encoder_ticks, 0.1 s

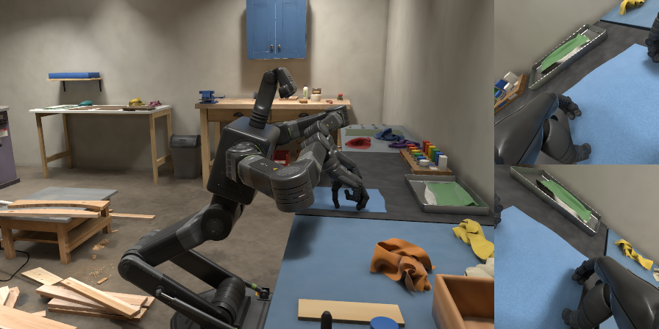R joints 109 59 -77 144 -115 90 -97, 429 -168 15, 1 6 -100, 100 2 1, 51, tips 15 13 124, 24 79 125, 6 79 125, -10 40 66, -21 39 59. L joints 122 28 -91 136 67 -95 110, 421 40 15, 1 -6 -100, -100 -2 -1, 50, tips 15 -14 124, 24 -79 126, 7 -80 125, -10 -40 66, -22 -39 59. Torso joints 100. Base. Camera 379 -1465 459, -20 95 -24, 98 21 -2
3286,2719,1175,3686,737,3074,948,51,15,13,124,24,79,125,6,79,125,-10,40,66,-21,39,59,3438,2365,1018,3596,2809,970,3301,50,15,-14,124,24,-79,126,7,-80,125,-10,-40,66,-22,-39,59,100,0,0,2048

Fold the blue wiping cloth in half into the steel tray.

3283,2720,1173,3684,738,3069,944,18,16,36,121,23,68,124,6,69,123,-10,40,63,-21,39,57,3436,2364,1016,3597,2810,970,3304,19,16,-36,120,23,-68,124,6,-70,123,-10,-41,64,-21,-39,56,99,0,0,2048
